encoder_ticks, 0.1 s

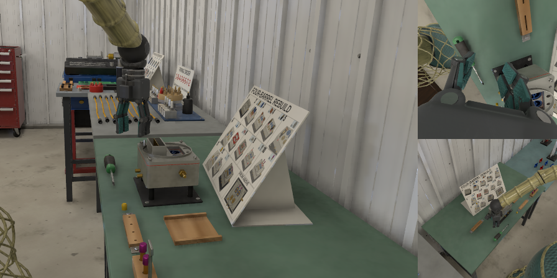R joints 125 3 63 110 -61 -59 8, 542 199 133, 0 -1 -100, 99 -13 0, 59. Torso joints 587. Base. Camera 1010 -857 413, -21 94 -26, 97 24 6
3469,2084,2762,3299,1356,1376,2134,59,587,0,0,2048

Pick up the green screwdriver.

3443,2081,2789,3349,1307,1373,1976,59,587,0,0,2048
